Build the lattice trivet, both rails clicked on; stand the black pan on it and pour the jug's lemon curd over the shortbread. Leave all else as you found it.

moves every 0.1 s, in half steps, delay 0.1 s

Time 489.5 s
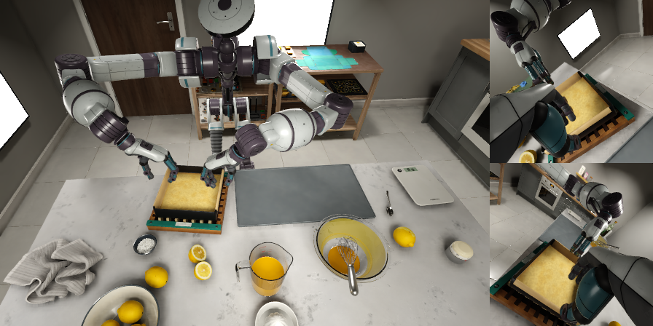C544 R423685423502600492600497494057t521520653i530596655m506597655e327627513 L477696425501600495599499490031t521468653i530417655m506417654e592657486

R576494426488494498500e556490433 L563502531503510499500
R577498424486494497500e560492433 L570500535501512498500
R576502426486494497500e564494435 L577502539502514501500
R576502426486494497500e565500438 L580502541502516501500
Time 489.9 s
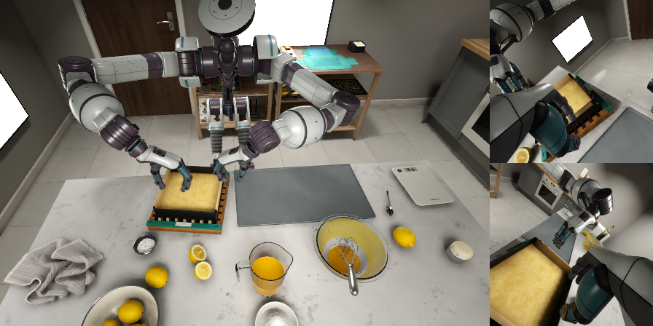C544 R438682407504599484600496498057t521520653i530596655m506597655e339624499 L490695431500600495598499482031t521468653i530417655m506417654e601657493

R575500423486494497500e566506440 L582498542503516499500
R575500423486494497500e569506442 L580498541503514499500
R574506425486494497500e569512447 L579502542503514499500
R577502424484494496500e573514447 L582500542503514499500
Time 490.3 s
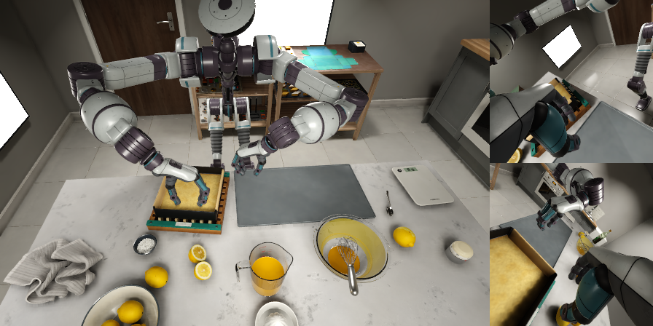C544 R454682391507597476600493503057t521520653i530596655m506597655e354624485 L507695440499600496596500471031t521468653i530417655m506417654e613659503

R577502424484494496500e577518449 L582500542504516497500e544496548
R575502423486494497500e580520451 L583500540504516497500e542496549
R575502423487494495500e584522453 L581498539503514499500e541498553
R574504425487494495500e588526458 L582500542504514500500e538498551
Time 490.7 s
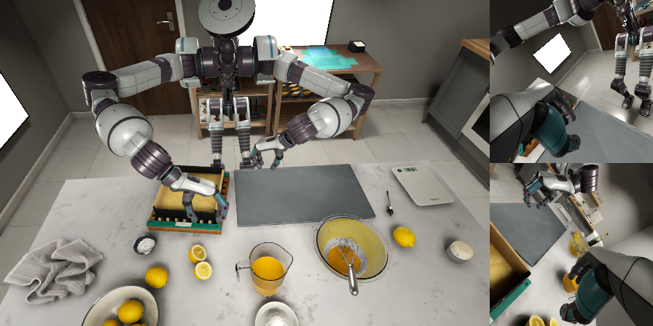C544 R471682374511594467599491509057t521520653i530596655m506597655e371628474 L524695448500600497592499461031t521468653i530417655m506417654e624658514

R575502423485494494500e591526460 L582496542503516499500e537494553
R573502424484496496500 L580490541503516499500e535490552
R568504428486496497500 L575480538503514499500
R561502436489496496500 L570470535504512497500
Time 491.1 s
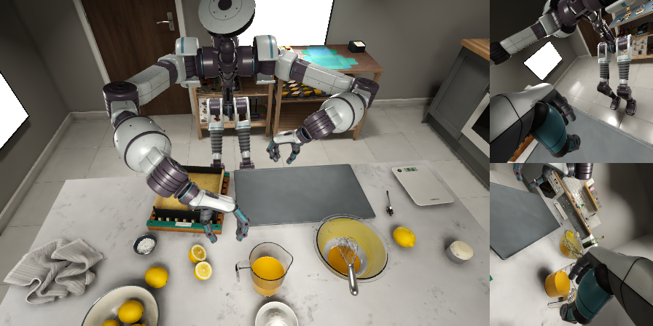C544 R487682357517590460598488514057t521520653i530596655m506597655e392633465 L542694457499600498587500451031t521468653i530417655m506417654e632658526

R548508451490496497500 L559464531502510497500
R531510465492498498500 L548462525501510498500
R515510481 L534468517
R505508491 L520478509503504499500
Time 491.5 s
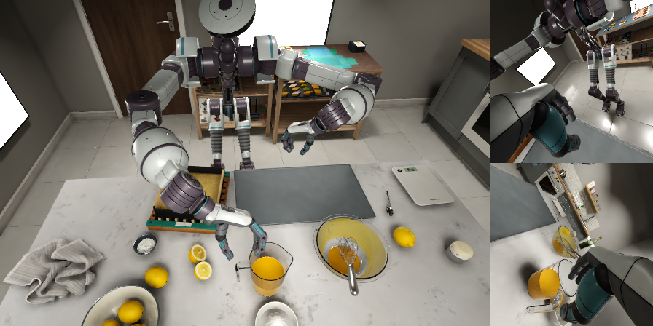C544 R498683346520587455597487518057t521520653i530596655m506597655e410639461 L555687464499600499583500444031t521468653i530417655m506417654e637655534

L509490505
hold
hold
hold
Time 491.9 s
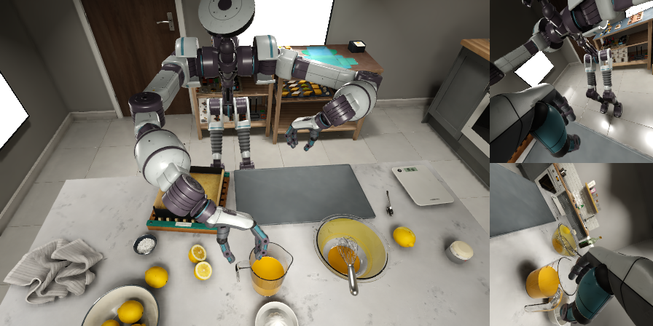C544 R499684345520587454598487518057t521520653i530596655m506597655e411640460 L558684465500600500582500442031t521468653i530417655m506417654e638654535

R500500500
hold
R497504496498502499500
R491510491496504500500
R487524490
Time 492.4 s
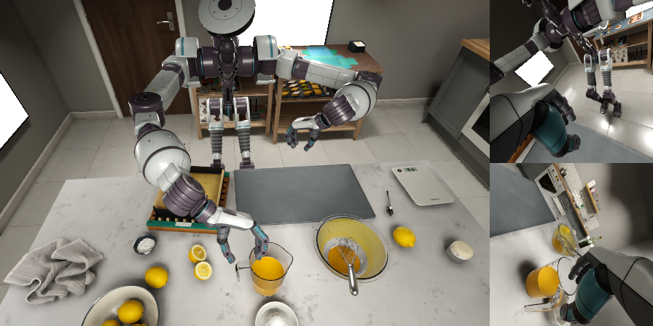C544 R499684345520586453598487517057t521520653i530596655m506597655e411640460 L558684465500600500582500442031t521468653i530417655m506417654e638654535

R492538493498502499500e493518501
R497548498e493520501
R500550500e499520497
R500544500e500522500
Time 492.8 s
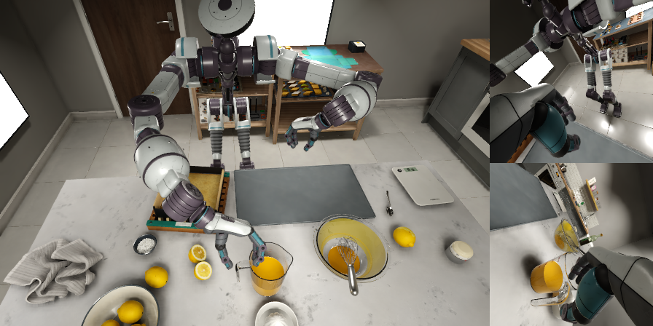C544 R497692343519585452598487516057t521520653i530596655m506597655e410644460 L558685465500600500582500442031t521468653i530417655m506417654e638654535

R500536500 L500500500
R500522500
R500512500
hold
